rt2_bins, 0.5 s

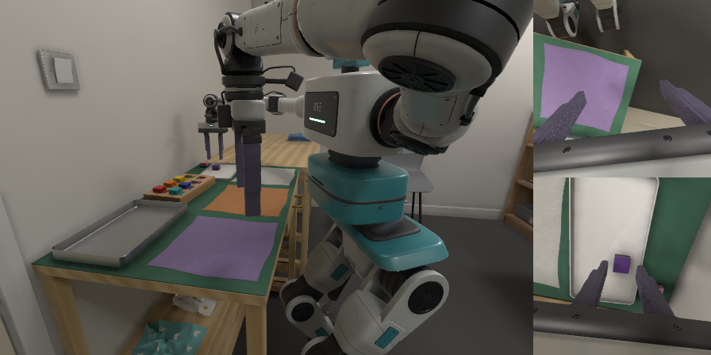R 403 -626 69, 0 0 -100, 95 -32 0, 48. L 350 175 183, 0 0 -100, 0 100 0, 128. Base. Camera 403 622 357, -19 -93 -31, -98 20 -1

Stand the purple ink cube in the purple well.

0 126 126 100 128 128 128 158 128 128 128 128 128 128 0 128 128 128
